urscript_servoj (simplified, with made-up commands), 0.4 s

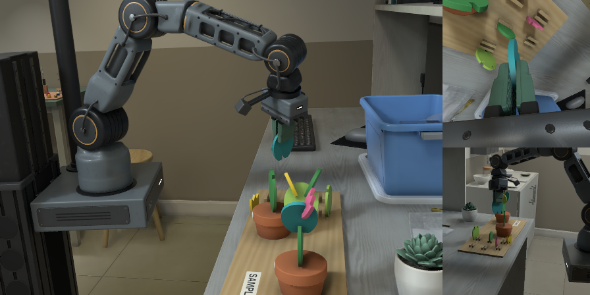R joints 23 27 84 15 77 -64, 517 -145 219, -2 28 -96, -59 77 24, 6. Torso joints 527. Base. Camera 424 -1204 498, -4 96 -28, 100 3 -5
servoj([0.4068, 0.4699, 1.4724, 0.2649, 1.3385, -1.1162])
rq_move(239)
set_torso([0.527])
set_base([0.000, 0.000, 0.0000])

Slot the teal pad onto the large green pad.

servoj([0.5962, 0.5993, 1.2430, 0.3318, 1.5718, -0.8819])
rq_move(255)
